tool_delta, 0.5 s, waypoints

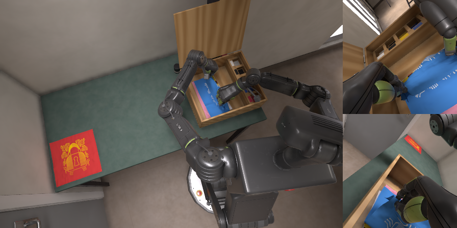R 244 1101 439, -10 99 -3, -93 -10 -36, 0, tips 18 48 120, 22 59 125, 5 38 120, -12 48 122, -28 49 109. L 174 1095 601, -10 99 -4, -94 -11 -32, 0, tips 13 -52 122, 22 -48 125, 2 -48 126, -12 -47 121, -28 -49 109. Base. Camera 1194, -3 95 32, 100 3 0

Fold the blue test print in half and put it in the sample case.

R500519519489500500500t501520489i499483493m500500500r500500500l500500500 L499519522489500500500t506471483i496519490m503510494r500500500l500500500 B500500500
